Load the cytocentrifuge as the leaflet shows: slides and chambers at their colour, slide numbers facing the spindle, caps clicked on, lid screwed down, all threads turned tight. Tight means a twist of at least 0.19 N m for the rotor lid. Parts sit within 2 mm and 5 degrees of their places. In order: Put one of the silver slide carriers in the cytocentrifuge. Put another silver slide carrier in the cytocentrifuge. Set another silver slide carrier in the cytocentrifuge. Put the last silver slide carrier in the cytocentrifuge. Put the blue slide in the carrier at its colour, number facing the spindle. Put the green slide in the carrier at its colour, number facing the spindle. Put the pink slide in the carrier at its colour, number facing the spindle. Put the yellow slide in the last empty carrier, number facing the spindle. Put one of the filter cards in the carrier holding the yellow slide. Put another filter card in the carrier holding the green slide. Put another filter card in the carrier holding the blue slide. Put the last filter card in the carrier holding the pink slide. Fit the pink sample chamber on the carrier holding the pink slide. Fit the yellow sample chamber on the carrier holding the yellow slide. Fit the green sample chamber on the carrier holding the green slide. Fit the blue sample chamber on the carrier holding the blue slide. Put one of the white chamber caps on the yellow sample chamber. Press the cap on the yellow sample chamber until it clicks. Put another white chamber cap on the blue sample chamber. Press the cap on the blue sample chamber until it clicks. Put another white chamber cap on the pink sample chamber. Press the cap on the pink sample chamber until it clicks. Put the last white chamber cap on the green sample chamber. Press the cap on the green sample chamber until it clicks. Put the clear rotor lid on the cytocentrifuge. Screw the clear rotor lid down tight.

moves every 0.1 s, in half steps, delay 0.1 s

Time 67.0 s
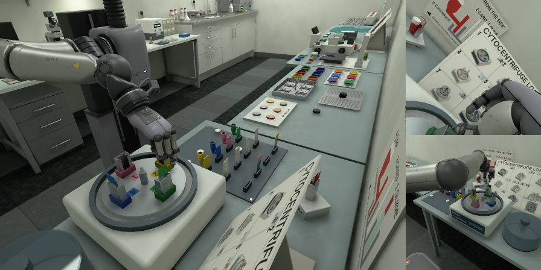C531 R481572348508599494574490433009t512524604i513555605m506536559r491535552e386524382

R612548578503500503500m500500502e616478498
R612548578m500500502r500500501e623488504
R612548578503500501500
R612546578503500501500m500500501
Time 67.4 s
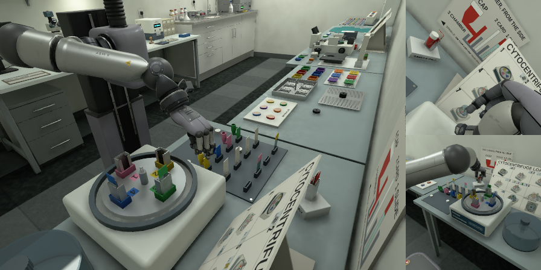C531 R497579359506600495574492433009t512523604i513556605m506536561r492534555e406519381

R612548578
R613548580503500501500
R610548579501500502500e621530545
R602544574501500502500e610534549
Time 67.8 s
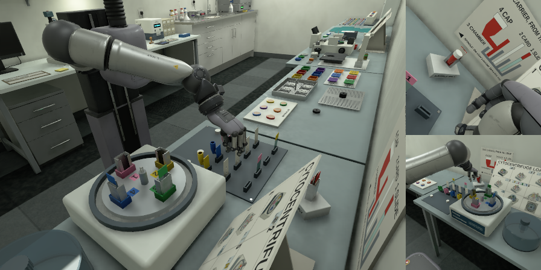C531 R519588374504600497574495433010t512523604i513555605m506536562r492534555e428520386

R590538565501502502500e594542548
R565534549e566532540
R541530532502500499500
R518520515
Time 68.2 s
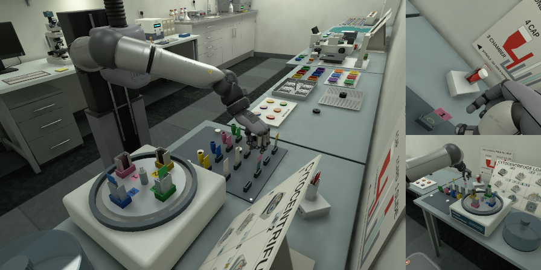C531 R534595384503600497573496432009t512523604i513555605m506536562r492534555e445527394

hold
R501500502
hold
hold
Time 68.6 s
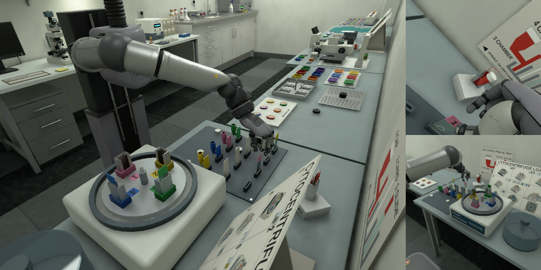C531 R537599387503600498574497432009t512523604i513555605m506536562r492534555e448529396

R499506503498500501500t500504500i500495500
R499516503
R499524503t500504500
R499526503t500504500i501495500
R499526503t500504500i501495500
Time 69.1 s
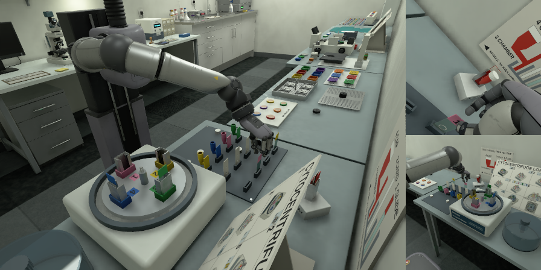C531 R537601387503600497574496432004t513527604i513551605m506536562r492534555e449530396

R501524502t500504500i501495500
R501516502t500504500i500495500
Rt500504500i500495500
Rt500504500
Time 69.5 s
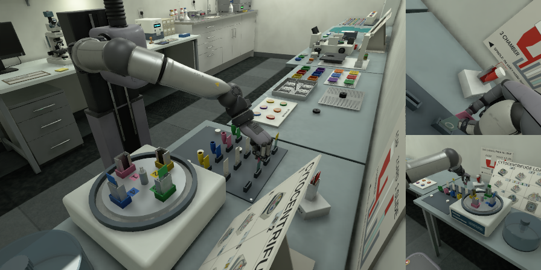C531 R538605387503600497574496432000t513531604i514546606m506536562r492534555e450532397

Rt500504500
Rt500502499i501496499
Rt501507497i502492497m500500498r500500498
Rt501508496i502490496m500500497
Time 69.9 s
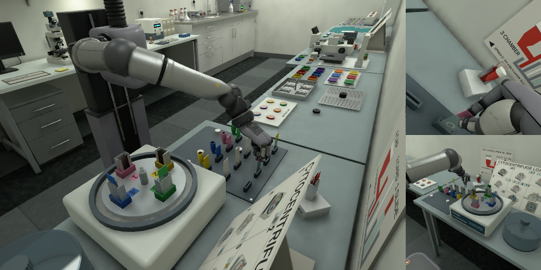C531 R538606387503600497574496432000t513533605i514544606m506536562r492534555e450532397

R499496503t501509497r500500497
R499480503t501509497m500500497
R498460501500498500500i501492497m500500497r500500498
R496432501500496500500r500500498
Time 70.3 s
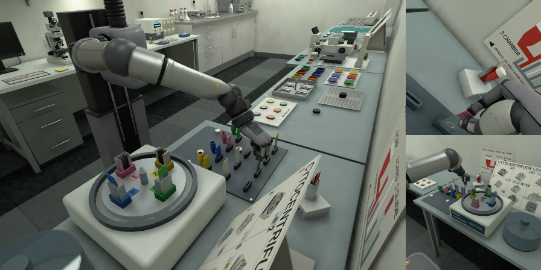C531 R538605387502600497574496432000t513533604i515542605m506536559r492534553e450531397

R489414500500490500500e473460484
R468408495499468503500m500500497r500500498e438456465
R443414489499444503500e408464446
R419422483501422504500r500500498
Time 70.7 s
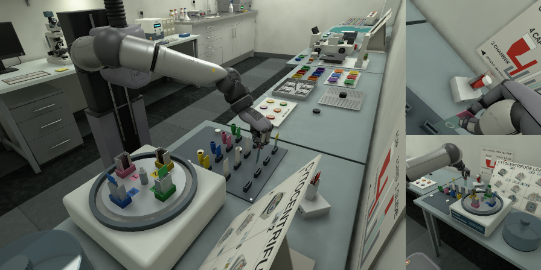C531 R536592386502600497578497438000t513534604i515543605m506536556r492534551e445525394

R408430481501410504500
R403434480501406504500m500501499r500501498
R403436480501404502500
R403438480501402502500e410538469
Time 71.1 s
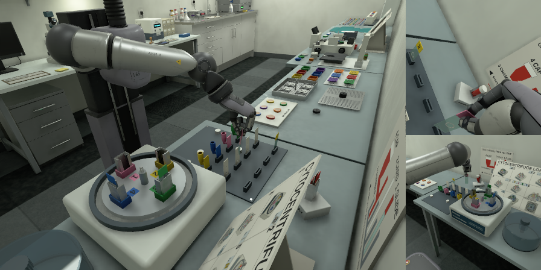C531 R521580383501600498598499482000t513534604i515543605m506537554r492534549e424522384

R401442481503402503500e430538479
R401448481503402503500t502509497m500501499r499501499e450534486
R403452480503402503500
R403460480503400503500
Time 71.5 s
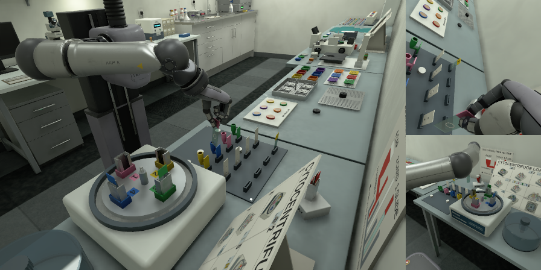C531 R504570379500600499592501539000t513534604i515543605m506538553r492535548e411527380

R403464480505400502500
R401472481505402502500
R401478481505402502500
R401484479503402503500
